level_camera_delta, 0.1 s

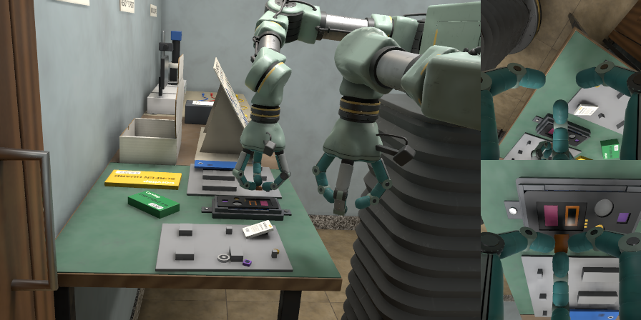R 62 327 862, 0 100 0, -91 0 42, 14, tips 0 -16 132, 14 9 133, -10 6 130. L 189 270 648, 0 100 0, -40 0 -92, 36, tips 0 26 133, 22 -13 133, -22 -13 133. Base. Camera 1235, 2 29 96, 100 -7 0

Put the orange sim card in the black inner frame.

R492511485500493500487t500504498i498494498m500500500 L500500500500500500499t500501500i500501500m499500500 B500500500
